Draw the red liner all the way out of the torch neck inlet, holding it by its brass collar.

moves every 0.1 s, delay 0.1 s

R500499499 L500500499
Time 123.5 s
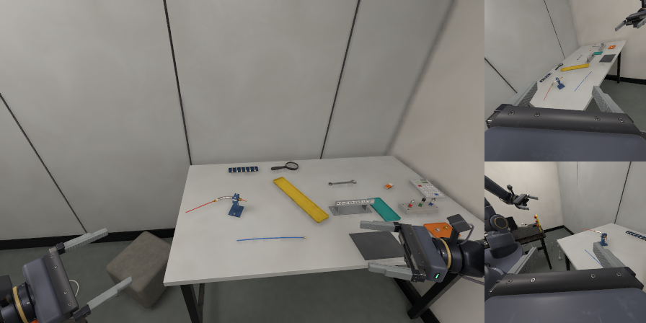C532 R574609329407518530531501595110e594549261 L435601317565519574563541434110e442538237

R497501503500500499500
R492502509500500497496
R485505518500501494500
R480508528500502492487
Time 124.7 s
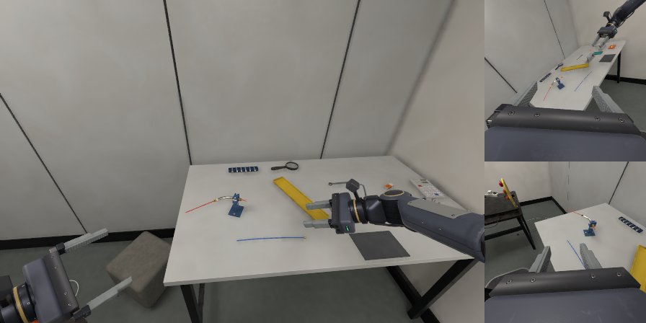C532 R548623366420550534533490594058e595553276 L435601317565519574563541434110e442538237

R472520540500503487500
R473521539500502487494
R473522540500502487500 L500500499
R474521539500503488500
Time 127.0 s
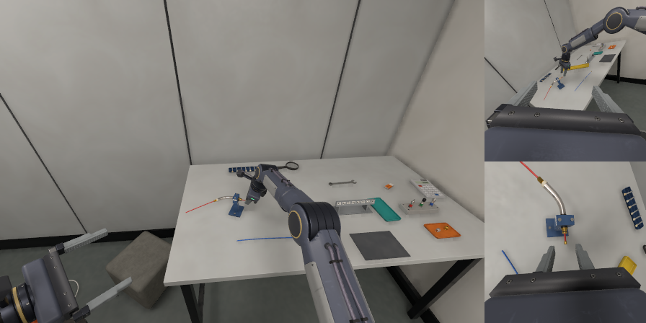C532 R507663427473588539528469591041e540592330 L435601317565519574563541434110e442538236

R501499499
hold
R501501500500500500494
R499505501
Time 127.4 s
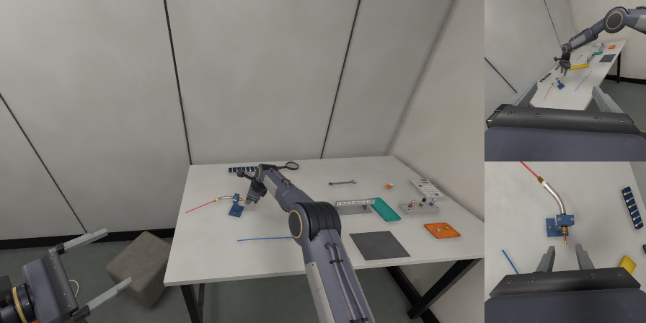C532 R507663426473588539528469591041e541592330 L435601317565519574563541434110e442538236

R498510503500501500484
R497514505
R496516507500501500495
R497514506
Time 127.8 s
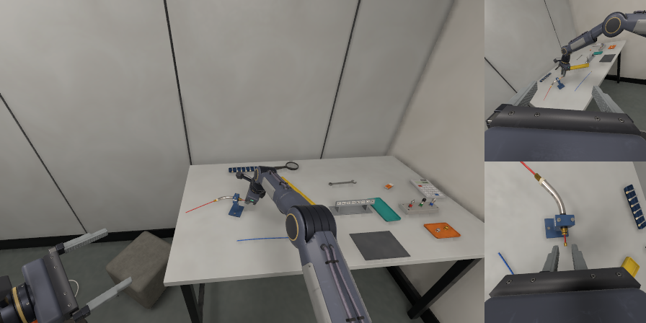C532 R506667428473588539529469591025e539597331 L435601317565519574563541434110e442538236

R498509503500500500500
hold
hold
R501499499500500500480
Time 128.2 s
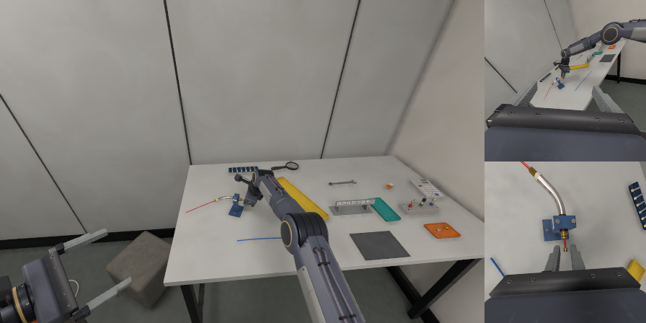C532 R504672430474588538529470591020e538604333 L435601317565519574563541434110e442538236

hold
hold
hold
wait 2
R505499497
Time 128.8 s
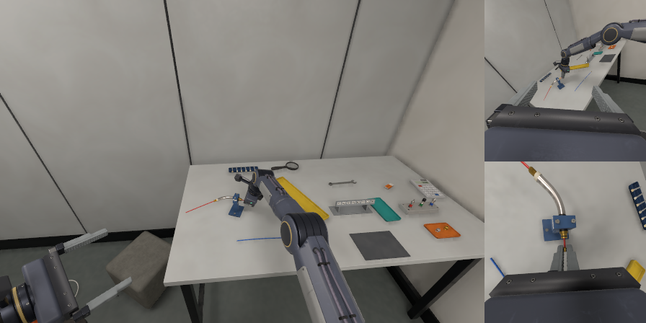C532 R505672430474589538529470591006e538604333 L435601317565519574563541434110e442538236

R511499496
R519499493
R526499491500501500500
R533499488500504500500
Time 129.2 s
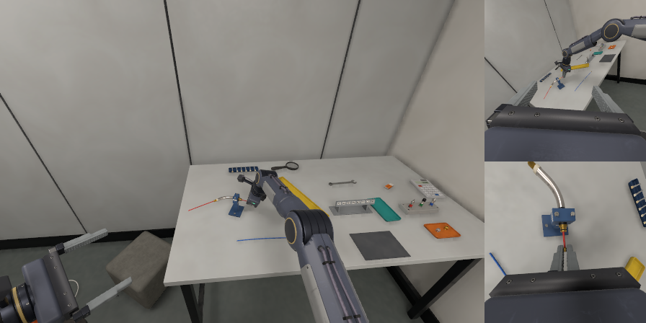C532 R509672429474588538529469591006e541599332 L435601317565519574563541434110e442538236

R538499486500506500500
R539499486500508500500
R539499486500511499500
R540499486500513499500
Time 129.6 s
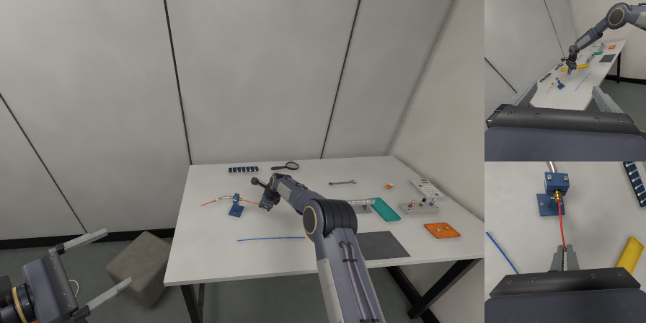C532 R524672424476588541537469588006e549588329 L435601317565519574563541434110e442538236

R538498486500513500500
R539499486500514500500
R539499486500515500500e511486492
R538499486499514500500
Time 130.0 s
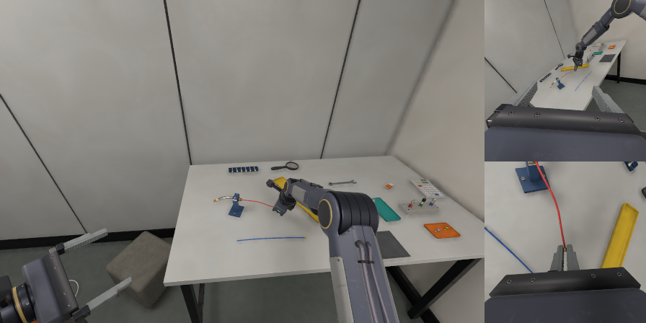C532 R541672418485588545554469578006e554579325 L435601317565519574563541434110e442538236

R539499485500513500500
R539499485500511500500
R537499485500508500500
R534499487500506499500
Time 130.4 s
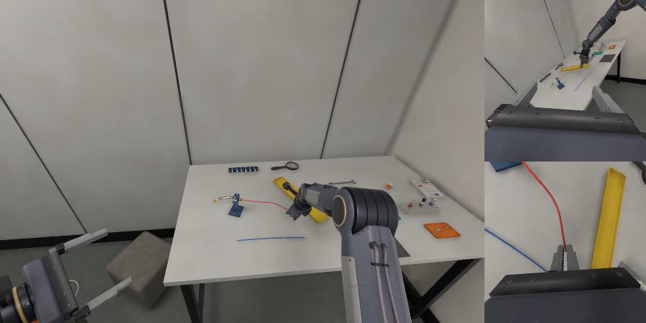C532 R557672412494588547568469567006e559574321 L435601317565519574563541434110e442538236

R529500489
R522500491500501500500
R515499493
R507499496
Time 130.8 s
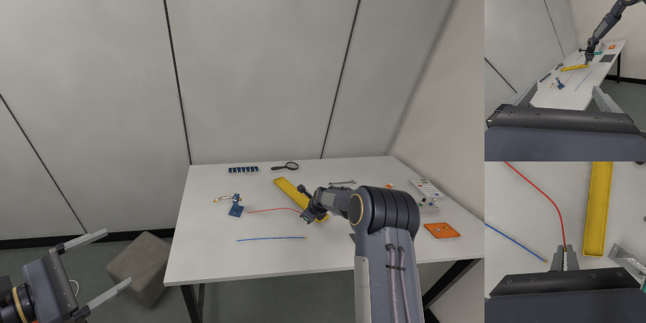C532 R570672408497588547571469563006e565572318 L435601317565519574563541434110e442538236

hold
R500499499
hold
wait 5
R502506499
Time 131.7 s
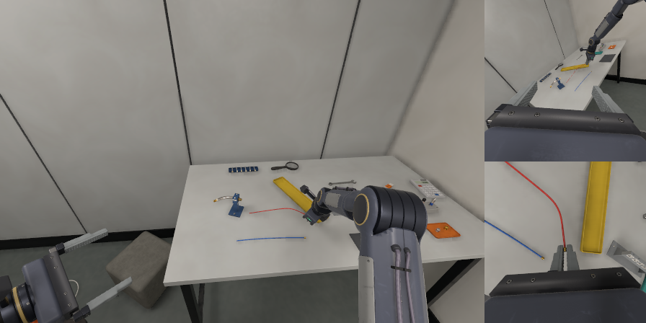C532 R572672407497588547571469563006e567571318 L435601317565519574563541434110e442538236

R504514498
R506523498
R506528497
R504526498
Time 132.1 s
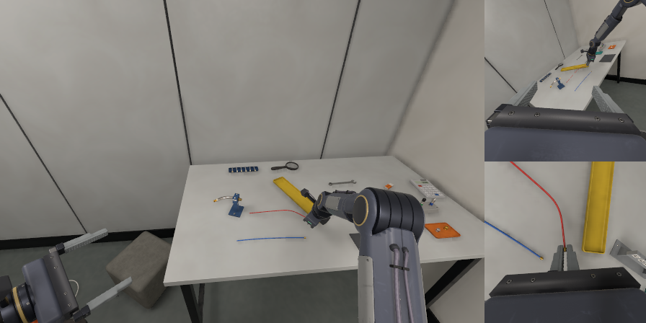C532 R574678407497588547571469563006e568575320 L435601317565519574563541434110e442538237

R502522498
R500515499
R500509499
R500503499
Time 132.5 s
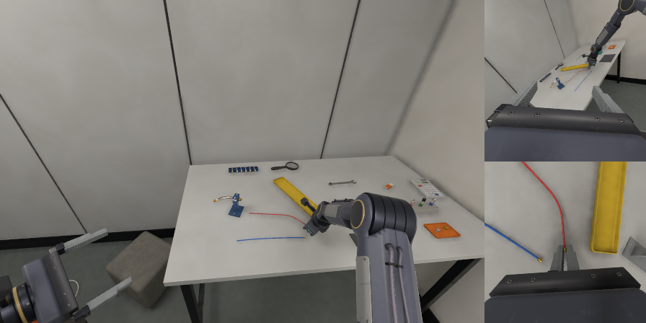C532 R575688406497588547571469563006e570581323 L435601317565519574563541434110e442538236

hold
hold
R500499499500500500510
R500499500500500500509
hold
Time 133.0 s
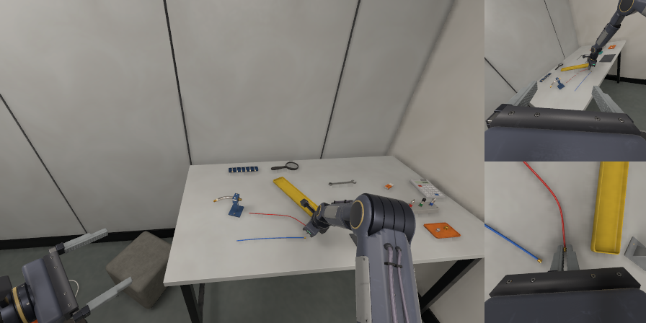C532 R575689406497588547571469563006e570581323 L435601317565519574563541434110e442538236

hold
hold
hold
R501495498500500500506
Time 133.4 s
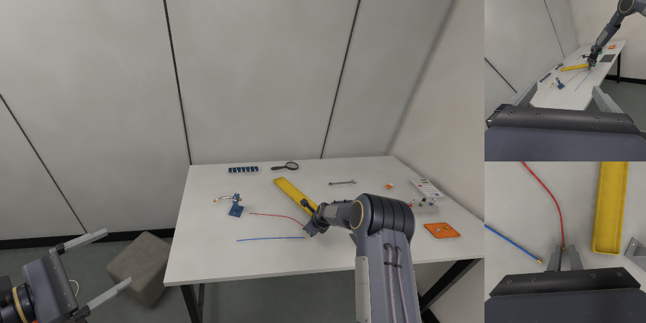C532 R575689406497588547571469563015e570582323 L435601317565519574563541434110e442538236

R501487496
R500476492500500500520
R500464489
R501457487500500500517
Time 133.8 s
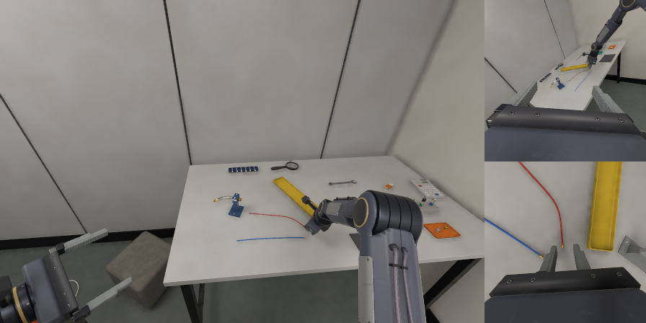C532 R575682404497588547571469563035e570577321 L435601317565519574563541434110e442538236

R501455486
R501460487500500500507
R501470490e501482483
R500483494
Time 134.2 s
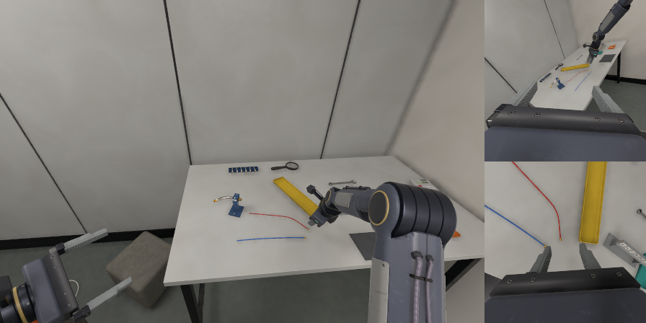C532 R575664399497588547571469563055e569564311 L435601317565519574563541434110e442538237

R500492497
hold
hold
hold
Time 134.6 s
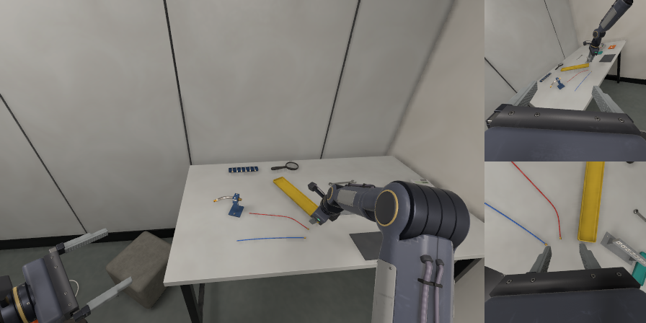C532 R575661398497588547571469563055e569561308 L435601317565519574563541434110e442538237

hold
hold
hold
hold
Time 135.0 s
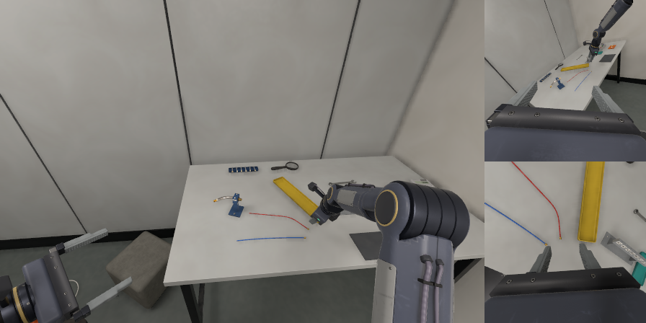C532 R575661398497588547571469563055e569561308 L435601317565519574563541434110e442538237

hold
hold
hold
hold
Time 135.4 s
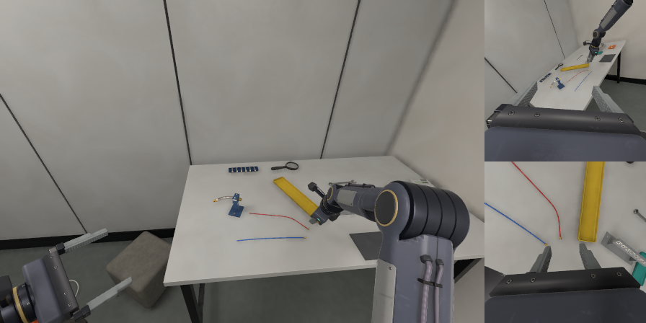C532 R575661398497588547571469563055e569561308 L435601317565519574563541434110e442538237

done
